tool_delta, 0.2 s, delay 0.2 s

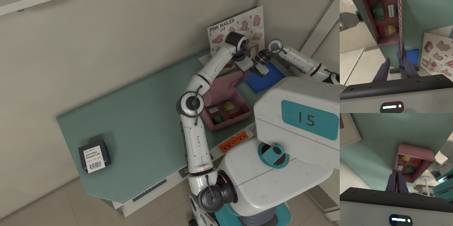R 350 908 744, -53 82 -22, 44 4 -90, 7. L 349 787 711, 40 89 20, -44 0 90, 46. Base. Camera 1902, 0 85 53, 100 0 0

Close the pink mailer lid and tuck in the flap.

R500499500500500500493 L506465510500499500499
